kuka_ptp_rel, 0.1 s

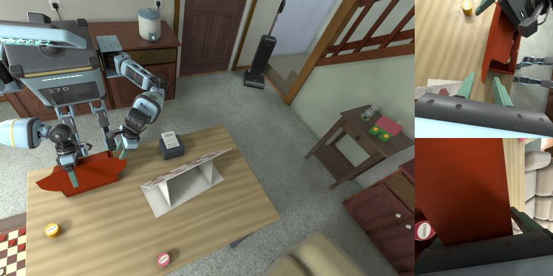R joints 121 20 -100 96 56 -75 -5, 613 -56 152, 59 -2 -81, 81 -2 59, 110. L joints 115 30 -71 71 101 -91 -48, 613 144 248, -1 -42 -91, -100 1 0, 40. Torso joints 401. Base. Camera 1194 122 1075, -49 40 -78, 45 88 17

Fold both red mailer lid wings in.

R: PTP_REL {A1 1.12, A2 -0.56, A3 2.09, A4 -2.66, A5 6.66, A6 -2.45, A7 -3.81}
L: PTP_REL {A1 -0.01, A2 -0.06, A3 -0.01, A4 -0.17, A5 0.00, A6 -0.01, A7 -0.10}
